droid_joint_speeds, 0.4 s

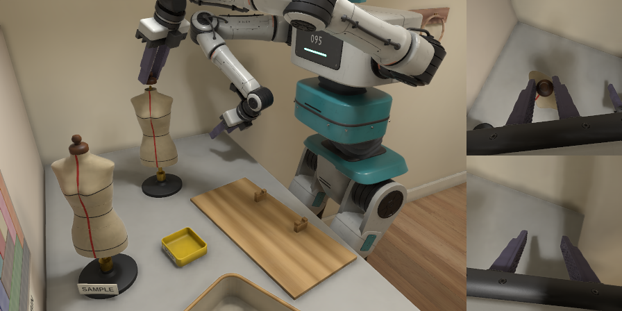R joints 96 17 -132 127 -105 103 8, 318 -273 78, 21 -72 -66, -96 -28 0, 64. L joints 116 -1 -102 59 -61 63 0, 574 -135 345, 26 -43 -87, -85 -53 1, 32. Torso joints 366. Base. Camera 748 808 604, -36 -81 -47, -91 41 -1

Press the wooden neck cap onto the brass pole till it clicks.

[0.00, 0.00, 0.00, 0.00, 0.00, 0.00, 0.00, 0.50, -0.04, 0.01, -0.03, 0.04, -0.03, -0.06, 0.02, 0.83, 0.000, 0.000, 0.000, 0.000]
